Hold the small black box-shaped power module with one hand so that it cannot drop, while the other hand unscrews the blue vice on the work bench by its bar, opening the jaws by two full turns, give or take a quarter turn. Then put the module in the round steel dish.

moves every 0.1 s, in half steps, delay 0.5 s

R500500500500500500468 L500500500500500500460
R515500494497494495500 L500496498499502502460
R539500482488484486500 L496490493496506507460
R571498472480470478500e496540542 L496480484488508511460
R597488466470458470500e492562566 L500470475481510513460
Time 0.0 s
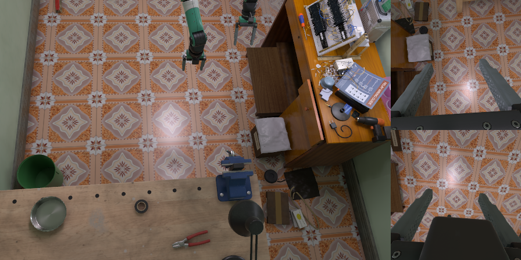C569 R528846463500600500400500493080e513742504 L597845504504588452400500493080e591764588

R611474472463450466500e485574582 L507460469476510510462
R616458477458448463500 L512454466471510507500
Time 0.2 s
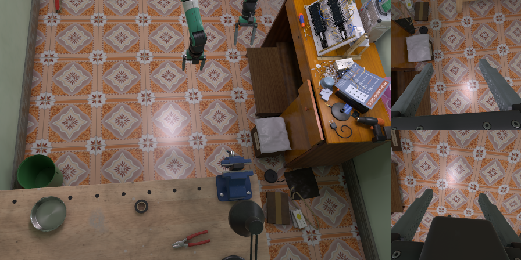C569 R528846463500600500400500493080e513742504 L597845504504588452400500493074e591764588

R612444486454446464500 L518450465470508503500
R608430496452446465500 L522450466469504500500
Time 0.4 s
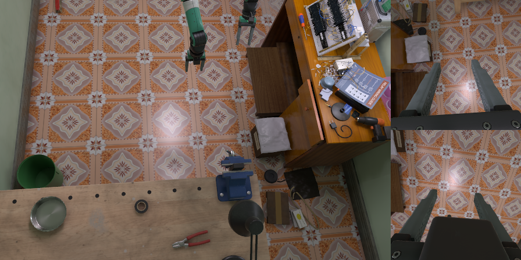C569 R531846462504600497401504488057e513742504 L597845504501587451400498494045e590764588

R601416508451448467500 L529450468470502497500
R595404517449448468500 L532450471472500495500
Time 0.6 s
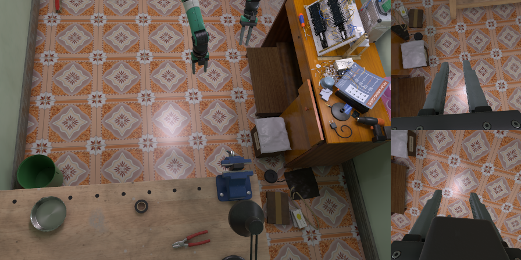C569 R539845459513599490404510475048e513746508 L597842502496584446400494497016e588764589

R588392530449450469500 L537450474473498492500
R578384538447452470500 L537450476473498490500
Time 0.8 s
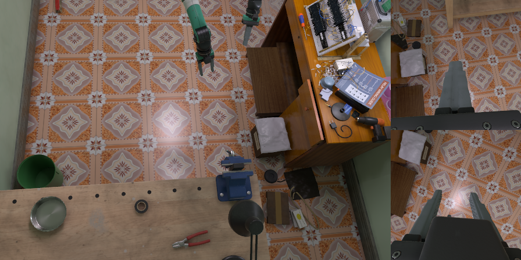C569 R549842457525595482410516460048e512752515 L598838499493580440400491501000e585764588

R564388542452458473500 L534456481477496489500
R550402541457466478500 L532462486479496491500
